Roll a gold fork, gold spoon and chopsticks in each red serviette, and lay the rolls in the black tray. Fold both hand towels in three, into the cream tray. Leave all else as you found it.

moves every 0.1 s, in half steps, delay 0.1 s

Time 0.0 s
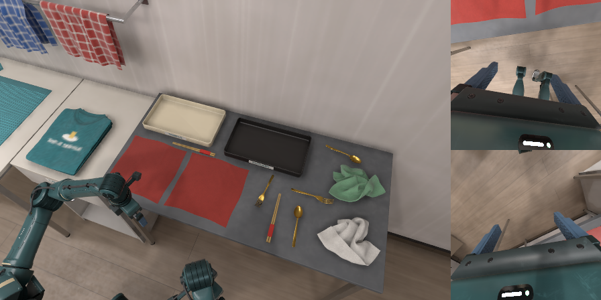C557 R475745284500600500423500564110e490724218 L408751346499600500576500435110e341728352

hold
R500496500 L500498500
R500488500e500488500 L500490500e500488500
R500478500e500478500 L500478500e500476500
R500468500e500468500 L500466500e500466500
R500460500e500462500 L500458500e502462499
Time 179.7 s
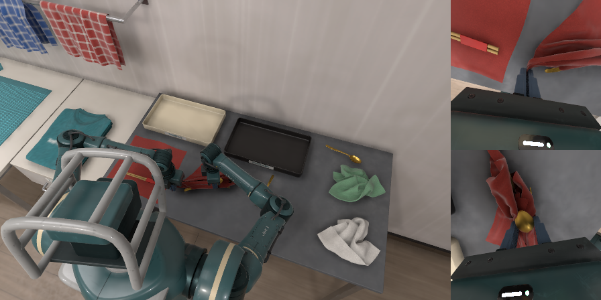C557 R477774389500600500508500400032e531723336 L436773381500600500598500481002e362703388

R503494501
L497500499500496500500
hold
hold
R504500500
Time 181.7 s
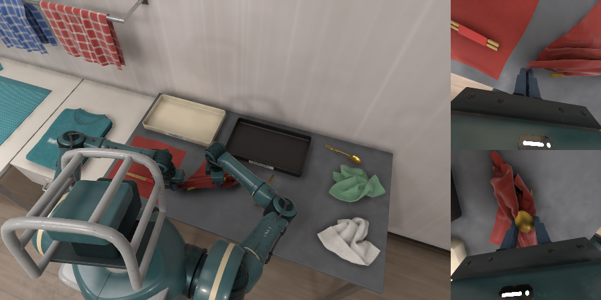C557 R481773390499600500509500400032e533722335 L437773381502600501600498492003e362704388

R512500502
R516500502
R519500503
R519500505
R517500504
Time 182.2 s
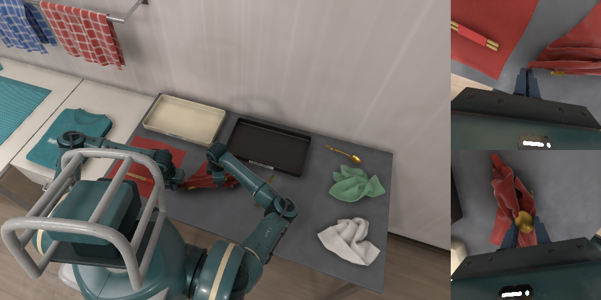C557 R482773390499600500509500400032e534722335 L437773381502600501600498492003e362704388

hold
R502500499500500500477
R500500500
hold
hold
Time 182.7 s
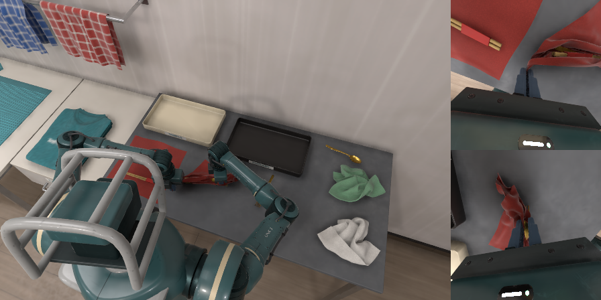C557 R484773390499600500509500400009e534722335 L436773381501600500600500493002e362704388

hold
hold
R505500502
R510500503
R510500503
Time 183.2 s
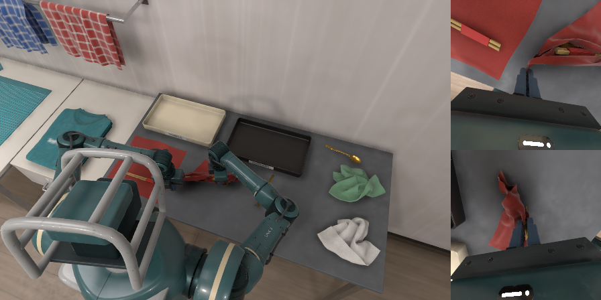C557 R484773391499600500509500400008e535722334 L436773381501600501600499493002e362704388

R510500503
hold
hold
hold
hold
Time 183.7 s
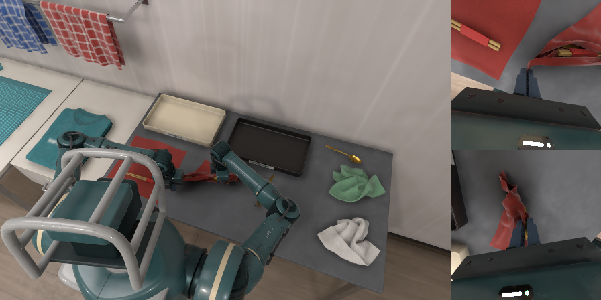C557 R485773391499600500509500400008e535721334 L436773381501600501600499492002e362704388

hold
hold
hold
hold
hold
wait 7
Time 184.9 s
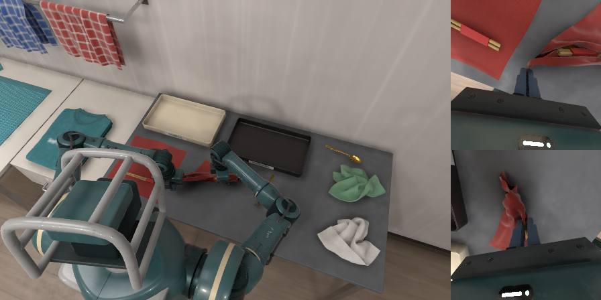C557 R485773391499600500509500400008e535721334 L436773381501600501600499492002e362704388

hold
R504500500
R509500501
R512500502
R512500504
hold
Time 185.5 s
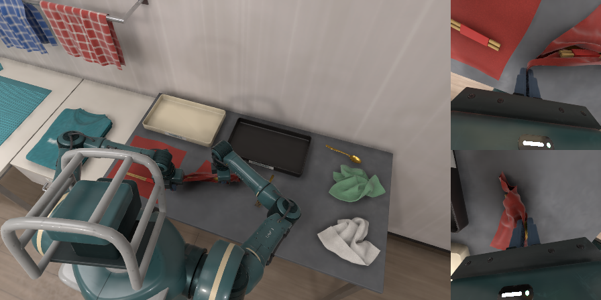C557 R487773391499600499509500400008e536721334 L436773381501600501600499492002e362704388

hold
hold
R507500502
R512500502
R514500503
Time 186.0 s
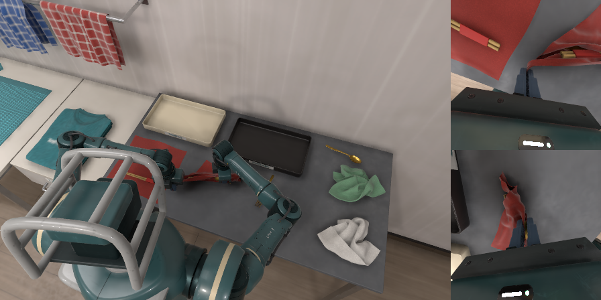C557 R487773391499600499510499400008e536721334 L436773381501600501600499492002e362704388

R514502503 L495500498499498503500
R512502502
hold
L496502500
hold
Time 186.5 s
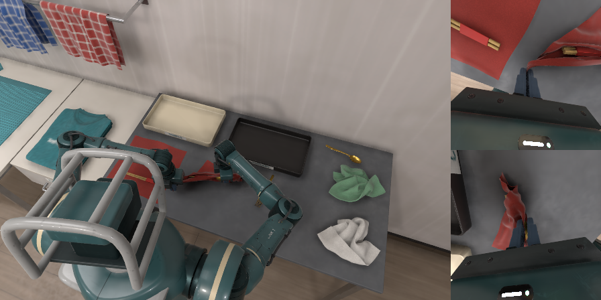C557 R489773392498600500509500400008e537721333 L436773381501600500600499492003e362704388

hold
R511502500
R513502501
R516502502
R517502504
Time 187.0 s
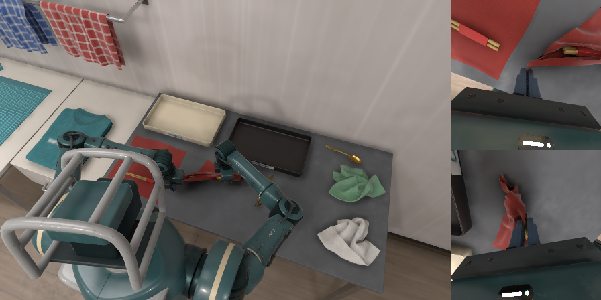C557 R489773392498600500510500400008e537721333 L437773381501600500600499492003e362704388

R516502502
hold
hold
hold
R514502503
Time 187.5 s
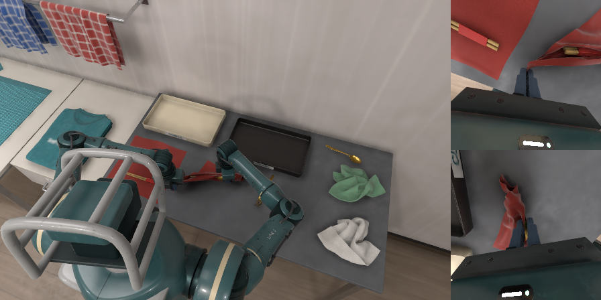C557 R490773392498600499510500400008e538721333 L437773381502600501600499492003e362704388

R519502503
R520502503
R520504503
hold
hold
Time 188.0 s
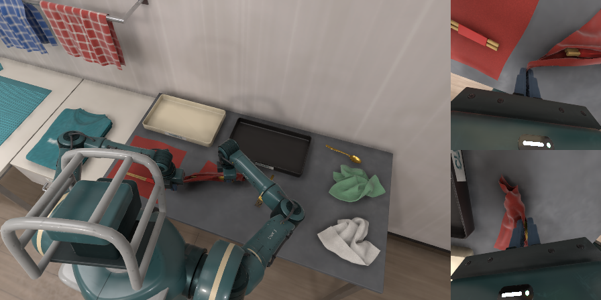C557 R492773392498600499510500401008e538720332 L437773381502600501600498492003e362704388

R519504503
R523504504
R525504503
R523504504
R520504503
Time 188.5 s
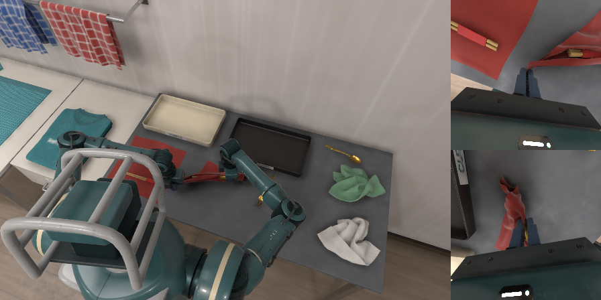C557 R493773392497600500510500401008e539720332 L437773381502600501600498492003e362704388

hold
hold
hold
R516502502
R516502502
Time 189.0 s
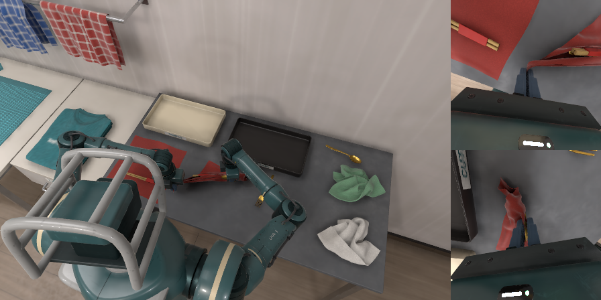C557 R494773393498600500510500400008e539720332 L437773381501600501600499492003e362704388

R518504502
R518504502
hold
hold
R513504501
hold
